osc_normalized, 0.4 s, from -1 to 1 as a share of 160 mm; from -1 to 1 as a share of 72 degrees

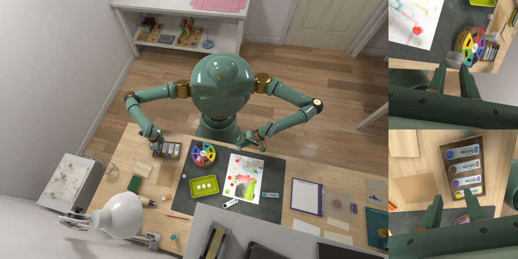R 436 -400 931, 0 0 -100, -99 14 1, 38. L 454 87 917, 8 -67 -74, -11 -74 66, 23. Base. Camera 921 -103 2060, -46 -7 -89, 2 100 -9

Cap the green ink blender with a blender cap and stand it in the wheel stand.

[0.000, 0.000, 0.000, 0.000, 0.000, 0.000, 0.31, -0.139, -0.424, -0.005, 0.131, -0.285, -0.328, 1.00, 0.000, 0.000, 0.000]
